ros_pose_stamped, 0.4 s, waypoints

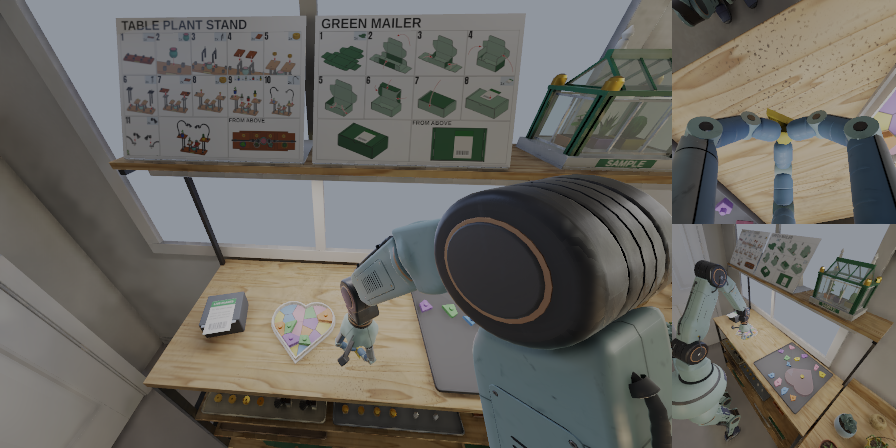R 365 174 81, 0 -2 -100, 82 58 -1, 9, tips 0 -12 132, 11 6 132, -12 6 132. Base. Camera 57 215 722, 81 5 -58, 6 -100 0
pose: {position: {x: 0.3650, y: 0.1738, z: 0.0810}, orientation: {x: 0.459, y: 0.888, z: -0.009, w: 0.004}}
gripper: {position: 0.0088}
thumb: {thumb_x: 0.0000, thumb_y: -0.0121, thumb_z: 0.1318}
index: {index_x: 0.0109, index_y: 0.0056, index_z: 0.1324}
middle: {middle_x: -0.0115, middle_y: 0.0057, middle_z: 0.1321}
base: {forward: 0.0000, left: 0.0000, turn_left: 0.000}

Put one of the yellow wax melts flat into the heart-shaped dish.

pose: {position: {x: 0.3823, y: 0.3284, z: 0.0720}, orientation: {x: 0.410, y: 0.912, z: -0.002, w: 0.004}}
gripper: {position: 0.0000}
thumb: {thumb_x: 0.0000, thumb_y: -0.0076, thumb_z: 0.1288}
index: {index_x: 0.0010, index_y: 0.0015, index_z: 0.1264}
middle: {middle_x: -0.0019, middle_y: 0.0014, middle_z: 0.1257}
base: {forward: 0.0000, left: -0.0002, turn_left: 0.000}
